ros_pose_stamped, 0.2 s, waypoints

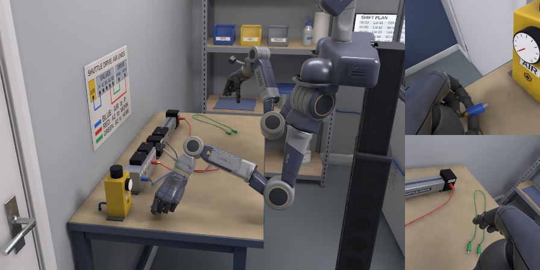R 460 -240 228, 15 15 -98, 71 -71 0, 96, tips 15 -12 123, 21 106 124, 4 106 125, -13 107 122, -28 104 102. L 513 399 20, 37 0 -93, 4 -100 1, 0, tips 18 -36 105, 19 -57 107, 6 -44 64, -10 -41 57, -22 -40 52. Base. Camera 0 1348 725, 33 -87 -38, -94 -35 0
right_pose: {position: {x: 0.4603, y: -0.2397, z: 0.2276}, orientation: {x: -0.919, y: -0.380, z: -0.096, w: 0.039}}
right_gripper: {position: 0.0960}
right_thumb: {thumb_x: 0.0150, thumb_y: -0.0120, thumb_z: 0.1231}
right_index: {index_x: 0.0211, index_y: 0.1056, index_z: 0.1242}
right_middle: {middle_x: 0.0040, middle_y: 0.1063, middle_z: 0.1253}
right_ring: {ring_x: -0.0125, ring_y: 0.1067, ring_z: 0.1216}
right_little: {little_x: -0.0281, little_y: 0.1044, little_z: 0.1022}
left_pose: {position: {x: 0.5127, y: 0.3987, z: 0.0203}, orientation: {x: 0.982, y: 0.020, z: 0.186, w: 0.002}}
left_gripper: {position: 0.0000}
left_thumb: {thumb_x: 0.0181, thumb_y: -0.0362, thumb_z: 0.1051}
left_index: {index_x: 0.0185, index_y: -0.0574, index_z: 0.1071}
left_middle: {middle_x: 0.0063, middle_y: -0.0440, middle_z: 0.0641}
left_ring: {ring_x: -0.0098, ring_y: -0.0407, ring_z: 0.0574}
left_little: {little_x: -0.0215, little_y: -0.0404, little_z: 0.0525}
base: {forward: 0.0000, left: 0.0000, turn_left: 0.000}

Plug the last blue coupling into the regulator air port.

right_pose: {position: {x: 0.4604, y: -0.2397, z: 0.2275}, orientation: {x: -0.919, y: -0.380, z: -0.096, w: 0.039}}
left_pose: {position: {x: 0.5076, y: 0.3940, z: 0.0374}, orientation: {x: 0.980, y: 0.074, z: 0.181, w: 0.030}}
left_gripper: {position: 0.0001}
left_thumb: {thumb_x: 0.0219, thumb_y: -0.0611, thumb_z: 0.0876}
left_index: {index_x: 0.0248, index_y: -0.0330, index_z: 0.0885}
left_middle: {middle_x: 0.0063, middle_y: -0.0450, middle_z: 0.0621}
left_ring: {ring_x: -0.0098, ring_y: -0.0410, ring_z: 0.0567}
left_little: {little_x: -0.0212, little_y: -0.0405, little_z: 0.0523}
